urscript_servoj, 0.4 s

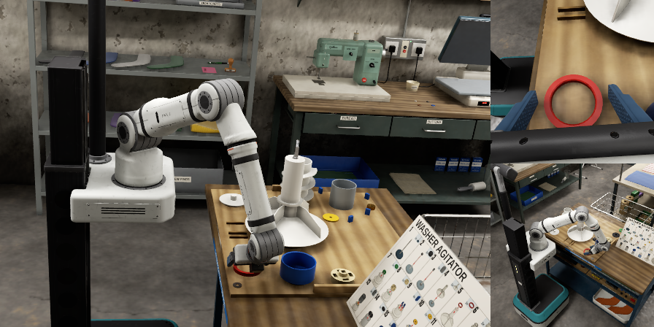R joints 56 57 94 23 74 15, 368 -307 36, -4 73 -68, 100 6 0, 94. Torso joints 513. Base. Camera 88 -1752 917, 16 91 -37, 99 -13 9
servoj([0.9770, 0.9872, 1.6450, 0.4013, 1.2830, 0.2597])
rq_move(37)
set_torso([0.513])
set_base([0.000, 0.000, 0.0000])

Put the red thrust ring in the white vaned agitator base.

servoj([0.9769, 0.9986, 1.6449, 0.4040, 1.2645, 0.2509])
rq_move(97)
